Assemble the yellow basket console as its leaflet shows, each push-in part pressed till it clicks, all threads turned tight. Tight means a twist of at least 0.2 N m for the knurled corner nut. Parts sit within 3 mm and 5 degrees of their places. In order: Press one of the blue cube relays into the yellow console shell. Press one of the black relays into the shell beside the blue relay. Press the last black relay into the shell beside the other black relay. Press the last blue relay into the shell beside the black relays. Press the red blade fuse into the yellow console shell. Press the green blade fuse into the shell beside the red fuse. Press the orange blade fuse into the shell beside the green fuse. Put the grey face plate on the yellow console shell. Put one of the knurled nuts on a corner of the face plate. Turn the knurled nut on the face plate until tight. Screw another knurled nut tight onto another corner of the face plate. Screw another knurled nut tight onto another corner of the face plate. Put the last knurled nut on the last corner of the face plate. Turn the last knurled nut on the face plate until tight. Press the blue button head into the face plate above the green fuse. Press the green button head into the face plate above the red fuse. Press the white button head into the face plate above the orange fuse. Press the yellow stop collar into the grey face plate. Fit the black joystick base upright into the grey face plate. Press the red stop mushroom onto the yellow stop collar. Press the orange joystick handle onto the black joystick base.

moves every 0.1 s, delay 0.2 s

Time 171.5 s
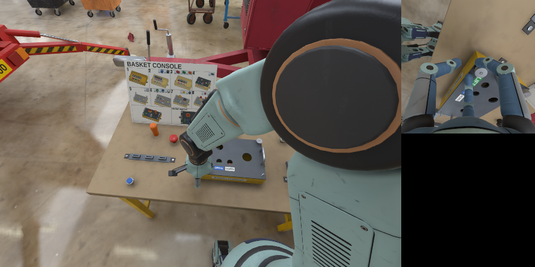C555 R499655311500600501508499600031t500477646i521511647m480512647e528519274

R500500515i491504499
R484500506i493503499
R474500502i497502500
R473500502
R488501494t500506499
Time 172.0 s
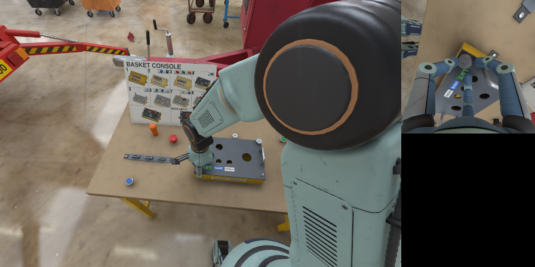C555 R498655319500600499508501600034t500472648i520512647m479511647e528522279

R504500481
R510499470t500501500
R512500467m500496500
R513500490t500499500m503488498
R514500520
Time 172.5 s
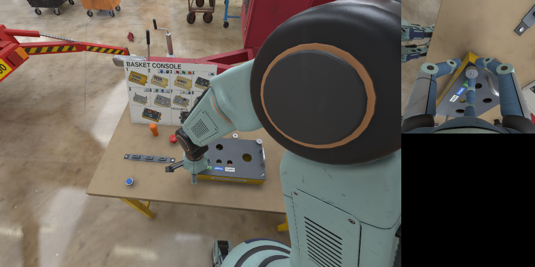C556 R496655311500600500508500600035t500477647i520512647m476519648e526520275

R515501529m500498499
R512501525i497503500
R500500516i491505499
R485500506i492503498
R476500501i497502499
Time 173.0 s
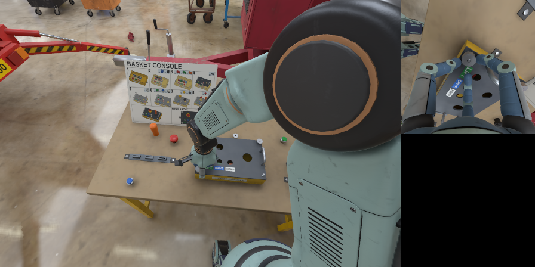C555 R503655319500600500508500600033t500476647i524510647m479511646e530521277

R477500500t500504499i499501500
R493500496t500507498
R510500491500498501500
R512500492500483501500t500501499
R505500496500467500500i496497500m504498500
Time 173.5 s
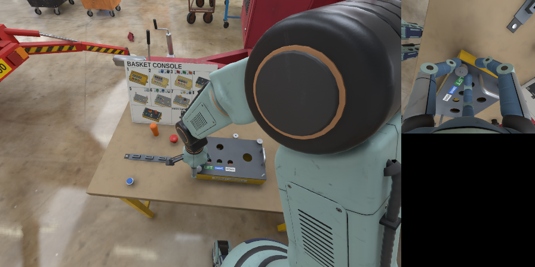C555 R496655318500600500508500600031t500477647i520512647m479511646e526522278

R500500500500460500500t500499500
R499500501500461500500t500499501i495497500
R500500500500477500500t500499501i495497500m504498500
Ri499500499m504498500
Ri500499499m504498500
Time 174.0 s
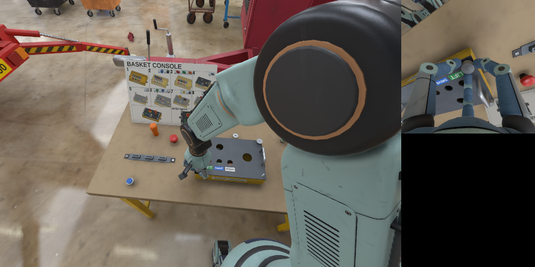C555 R498655317500600500450500587025t500477646i516510647m483510646e528521277

Rt500506498i492495496m506497497
Rt500513494i483489491m515492491
Rt500519491i475484484m523487485
R500500499500501500500t500518491i473484482m525486483
R500499499500509500500i474484482m524486483
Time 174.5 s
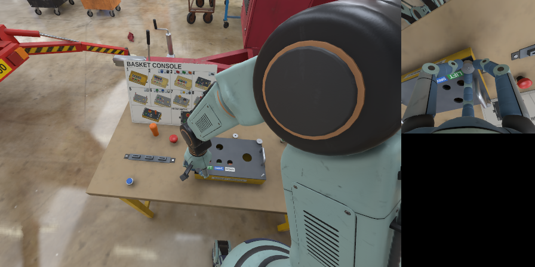C555 R498655317500600500448500586019t500481645i514509646m485509646e528521277

R501499499500517500500
R501499499500520500500
R500499499500521500500m522484484
R500499499500522500500
R500499499500522500500i472488481m520483484
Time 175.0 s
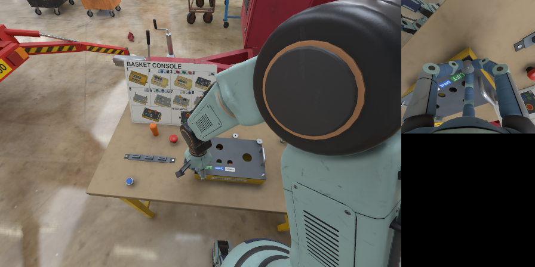C555 R498655317499600500470500595018t500482645i515507646m488510645e528521277

R499499499500521499500
R499499499500521499500i471489481m519482484
R499499499500516500500m518481484
R499499499500511500500
R499499499500509500500i470490481m517479484
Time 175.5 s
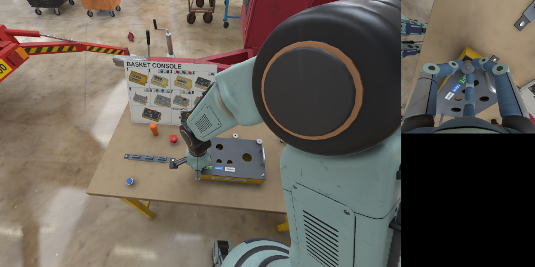C555 R498655317500600500507500600018t500482645i516506646m489511645e527521277

R499499499500508500500
R499499499500508500500i469492481m517478484
R499499499500509500500
R499499499500509500500m516477485
R500500500500499500500
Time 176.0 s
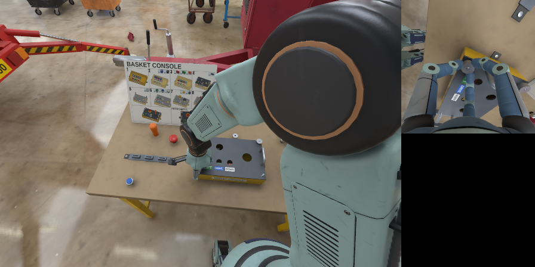C555 R498655316500600500521500598019t500481645i516506646m489511645e527521277

Ri468493480m516476484
R499500499500499500500
hold
Rt501517491i468494480
Rt500513494i476491486m516484489
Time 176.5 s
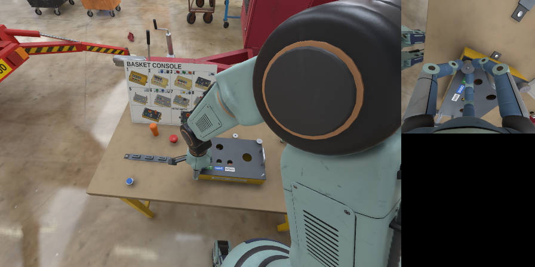C555 R498655317500600500520500598019t500481645i516507646m487510645e527521277

R500499500t500504498i491498496m505494497
Rt500499500i501500500m499500500
R500499501t500497500i502502500m497501500
Rt500495500i503503500m495502500
Rt500492500i507507499m491503500
R500500500t500493501i506506500m492502501
Rt500498501i504504500
hold
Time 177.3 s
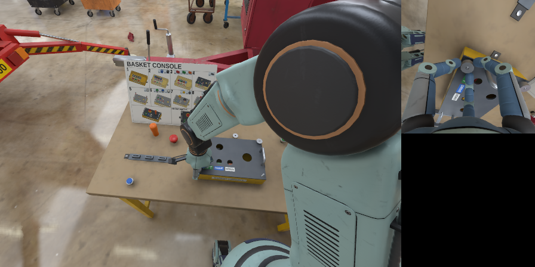C555 R498655317500600500521500598030t500475645i520509646m483513646e528521277

R500497500t500499500i502502500m496501500
R501481501500503500500
R504464504500506500500
R512459513500512500500
R521464524500519500500
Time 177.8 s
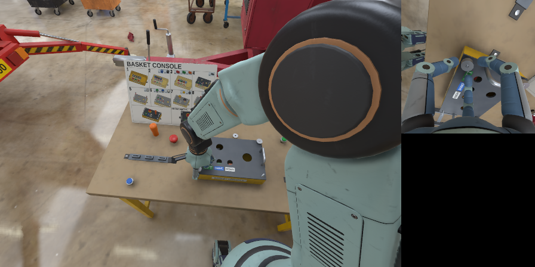C555 R499651317500600500523500597041t500471646i525514646m475515647e529519275

R531478537500523500500
R539494544499524499500
R542508547499525499500
R542517547500525499500
R541524545501524499500
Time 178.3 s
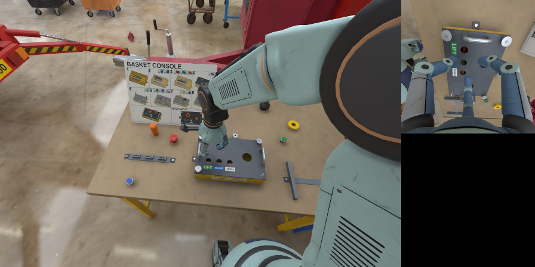C555 R512636332499600500555501584043t500471646i526515646m474515646e539516273

R539528544501524499500
R538532543501525499500
R535534540501524499500
R528533531501519499500
R519528521501513500500
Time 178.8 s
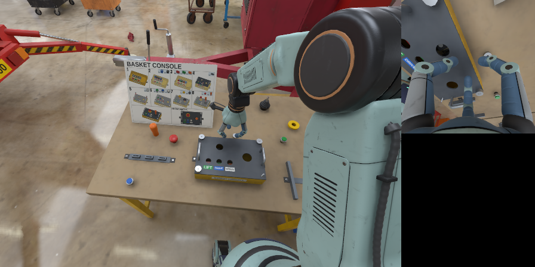C555 R535649356500600499587501549043t500471646i526515646m474515646e545529292

R509517511501507500500
R502506503
R500501500
hold
R500503499
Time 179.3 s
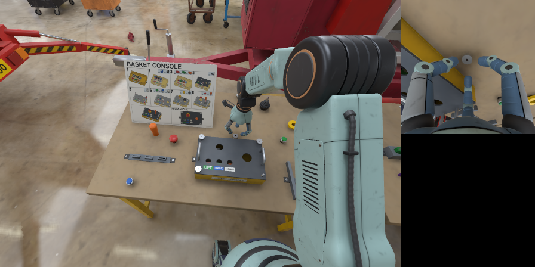C555 R544660366500600499596501530043t500471646i526515646m474515646e548539302

R500511498498499500500
R500520498497498500500
R500523499
R500521499
R500512500500500501500
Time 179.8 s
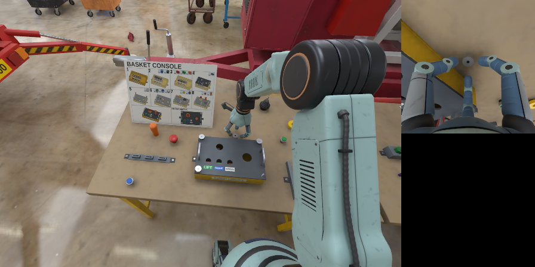C555 R544665366500600497595501531043t500471646i526515646m474515646e548542305

hold
hold
Rt500504500i497498500m504498500
hold
Rt500504500m504498500
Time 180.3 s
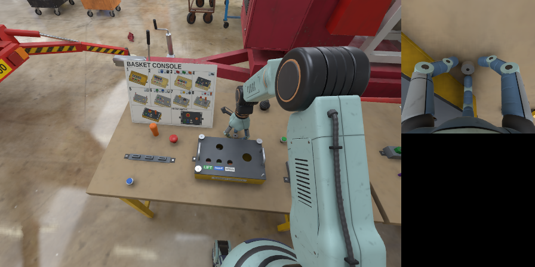C555 R544671365499600497595502531043t500471646i525515646m474515646e548546307

Rt500504500i497498500m504497500
Rt500504500i497498500m504497500
Rt500504500m504497500
Rt500504501i497498501m504498500
Rt500504501i497498501m504498500
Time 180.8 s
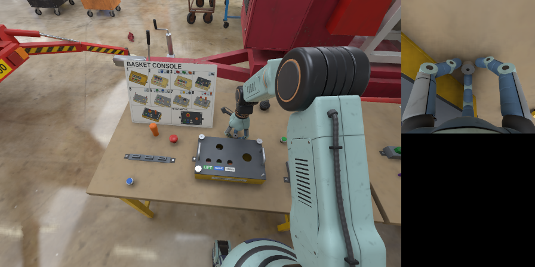C555 R544671365499600497595502531030t500477646i521512646m480511647e548546307

Rt500504500i497498500m504498500
Rt500506500i495497500m505497500
Rt500501500m500500499
Rt500505498i495497498m505497497
Rt500510495i489493494m513492493
Rt500516492i482490489m519489489
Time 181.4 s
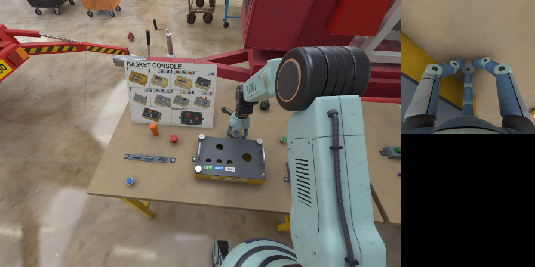C555 R544670366499600497595502531022t500482648i517510647m484510648e548546307

Rt500511494i487493493m514491493
Ri488493493
hold
hold
R500483500
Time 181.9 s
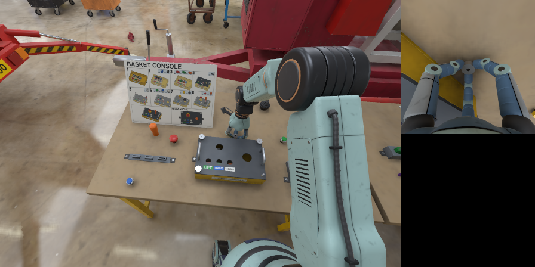C555 R544671365499600497595502531019t500483646i516509646m485509646e548546307

R500466498500498500500
R503463490500491500500
R506467481500482500500
R509471474500473500500t500512495i488492493m514491492
R510476469500468500500t500513494i486491492m515489491
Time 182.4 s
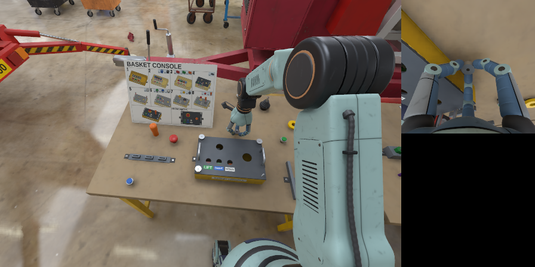C555 R544660364499600497593502537019t500483646i516509646m485509646e549538302

R511479465499466500500t500515493i484490491m517488490
R511481464499466500500i483489490m518488489
R512483463499466500500
R512485463499466500500
R512487462499466500500
